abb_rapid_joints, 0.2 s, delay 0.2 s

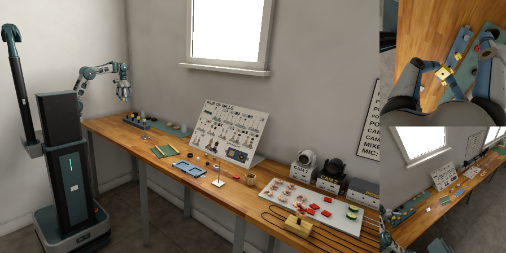R joints 79 11 22 69 2 89 18, 82 -581 1099, 0 0 -100, -36 -93 0, 24, tips 0 -22 157, 107 0 151, 0 21 157, -107 0 151. Torso joints 589. Base. Camera -1772 410 1558, 68 -65 -33, -69 -73 2
MoveAbsJ [79.4,11.4,22.0,69.0,2.1,89.1,18.3], vmax, fine, tool0;
g_MoveTo 23.8;
Set_thumb [0.0,-21.6,157.3];
Set_index [106.5,0.0,151.1];
Set_middle [0.0,21.2,157.1];
Set_ring [-107.0,0.0,151.2];
Set_torso [588.8];
Set_base [0.0,0.0,0.0];

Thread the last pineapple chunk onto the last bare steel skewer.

MoveAbsJ [79.3,11.4,22.0,69.0,2.1,89.2,18.4], vmax, fine, tool0;
g_MoveTo 9.1;
Set_thumb [0.0,-18.2,156.0];
Set_index [106.4,0.0,151.2];
Set_middle [0.0,14.9,154.5];
Set_ring [-106.9,0.0,151.3];
Set_base [2.2,0.0,0.0];
